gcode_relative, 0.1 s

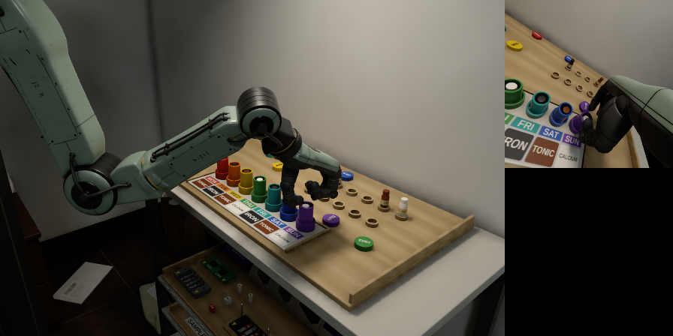R 594 49 79, 3 3 -100, 88 48 4, 9, tips 22 36 128, 23 77 130, 8 53 90, -13 48 80. Base. Camera 485 -733 528, -1 90 -43, 100 1 0

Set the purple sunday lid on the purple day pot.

G91 G1 X3.9 Y2.2 Z6.9 A-0.1 B-0.3 C0.0 S9.0
